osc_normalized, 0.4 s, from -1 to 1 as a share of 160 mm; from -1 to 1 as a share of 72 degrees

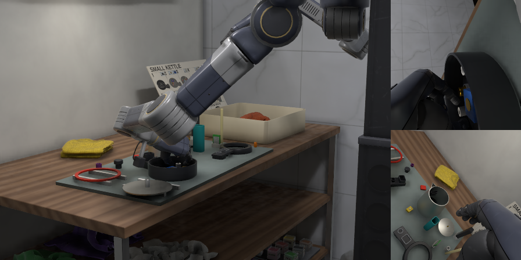R 439 -299 331, 0 0 -100, 92 39 0, 96, tips 15 -12 123, 21 106 124, 4 106 125, -13 107 122, -28 104 102. L 488 -10 35, 35 -65 -68, 86 50 -3, 13, tips 16 -27 124, 15 -67 126, 7 -43 70, -10 -41 62, -21 -39 57. Base. Camera -445 1311 456, 54 -82 -20, -83 -55 -1

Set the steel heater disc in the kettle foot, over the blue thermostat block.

[0.000, 0.000, 0.000, 0.000, 0.000, 0.000, -1.00, 0.000, 0.000, 0.000, 0.000, 0.000, 0.000, 0.000, 0.000, 0.000, 0.000, 0.000, 0.000, 0.000, 0.000, 0.000, 0.003, 0.000, 0.027, 0.000, 0.000, 0.000, 0.73, 0.000, 0.000, 0.000, -0.003, 0.007, 0.001, 0.001, 0.001, 0.019, 0.000, 0.002, 0.019, 0.000, 0.000, 0.000, 0.000, 0.000, 0.000]
